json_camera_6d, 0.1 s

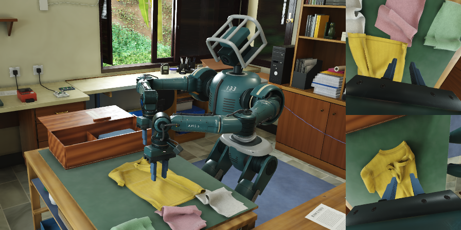R -108 120 1575, -4 95 31, 82 -15 55, 35. L -51 225 1267, -6 95 30, -82 13 -56, 35. Base. Camera 764, 3 -95 -32
{"right": {"position": [-0.108, 0.120, 1.575], "rotation": [-0.573, -0.277, 0.772, 0.819, -0.152, 0.553], "gripper": 0.035}, "left": {"position": [-0.051, 0.225, 1.267], "rotation": [0.576, 0.279, -0.768, -0.815, 0.128, -0.565], "gripper": 0.035}, "base": [0.000, 0.000, 0.000]}

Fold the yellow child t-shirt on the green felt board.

{"right": {"position": [-0.127, 0.134, 1.572], "rotation": [-0.573, -0.276, 0.771, 0.819, -0.152, 0.554], "gripper": 0.035}, "left": {"position": [-0.051, 0.225, 1.267], "rotation": [0.576, 0.280, -0.768, -0.815, 0.129, -0.565], "gripper": 0.035}, "base": [0.000, 0.000, 0.000]}
